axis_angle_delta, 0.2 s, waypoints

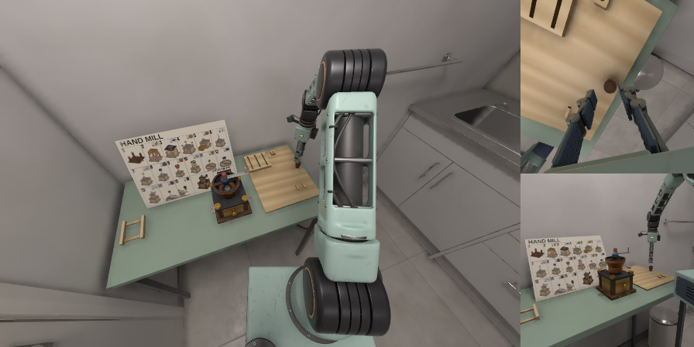R 605 -54 96, -1 0 -100, 88 -48 -1, 42. Base. Camera -3 135 690, 64 0 -77, 0 -100 0

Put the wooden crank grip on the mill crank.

position: 0.4 -0.5 -1.4; rotation: -0.65 -0.59 -0.48 0.8
base: 0.0 0.0 0.0
